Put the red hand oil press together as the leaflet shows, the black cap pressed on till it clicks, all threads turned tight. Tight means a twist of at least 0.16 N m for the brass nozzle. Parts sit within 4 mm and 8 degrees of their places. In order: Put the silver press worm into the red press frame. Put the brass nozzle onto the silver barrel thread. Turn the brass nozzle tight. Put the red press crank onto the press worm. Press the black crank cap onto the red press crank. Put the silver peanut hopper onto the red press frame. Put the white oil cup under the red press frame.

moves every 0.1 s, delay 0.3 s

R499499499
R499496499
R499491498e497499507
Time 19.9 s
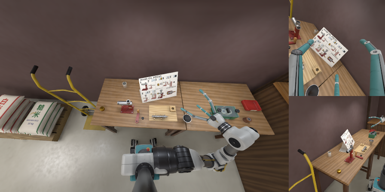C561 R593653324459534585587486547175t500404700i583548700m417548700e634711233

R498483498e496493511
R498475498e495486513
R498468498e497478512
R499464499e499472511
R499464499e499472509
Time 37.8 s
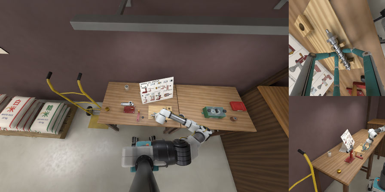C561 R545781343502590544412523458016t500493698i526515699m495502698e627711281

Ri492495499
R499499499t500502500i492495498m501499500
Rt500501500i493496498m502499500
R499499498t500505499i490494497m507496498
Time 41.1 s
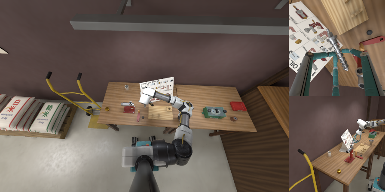C561 R507741367502592540412520457015t500489695i523512701m494497694e592692329

hold
R498500497
hold
Rm515504496
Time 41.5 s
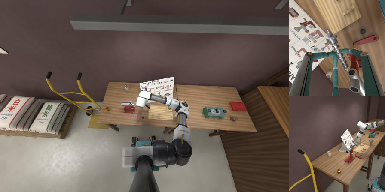C561 R502747363502592538412520457015t500489695i523512701m494497694e587696329

hold
hold
hold
hold
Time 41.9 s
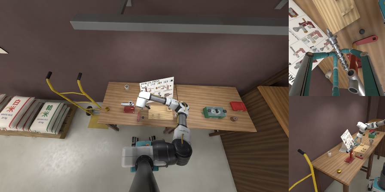C561 R501748362502593538412520457015t500489695i523512701m494497694e587697329

R493499499500498499500e497495503
R488499500500496497500e491490508
R483500501500495497500e487488510
R482499501500495497500i469477486m515505496e486488510
R484499500e489491508
R487498499
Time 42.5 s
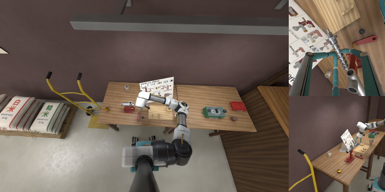C561 R500748362502593538413520456015t500489695i523512701m494498694e586696330

R489498499
R490498499i465484486m512497495
R486498499
R481498499
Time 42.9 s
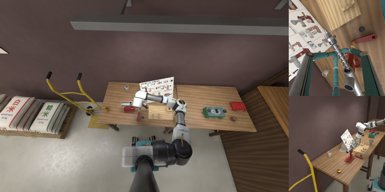C561 R495749362503593538415523452015t500490695i524511701m495498694e581693333

R478498499
R477498499
R482498499
hold
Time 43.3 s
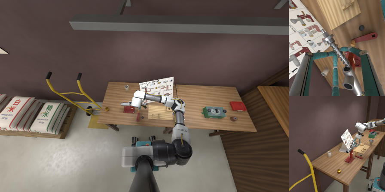C561 R492749363504593538416523452017t500488696i527504701m496496693e576692334

hold
R499501499t500513496i482493493m515494494
hold
Rt500494505i504505505m495505506
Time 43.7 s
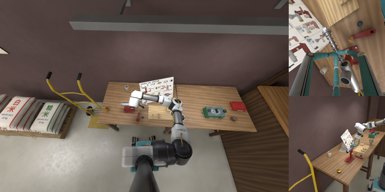C561 R487748363503593537416523451003t500491695i511501696m497499693e571692335

Rt500495504i503504504
Rt500497503i501502503m498503504
Rt500503501i498499501m503499501
Rm504498500
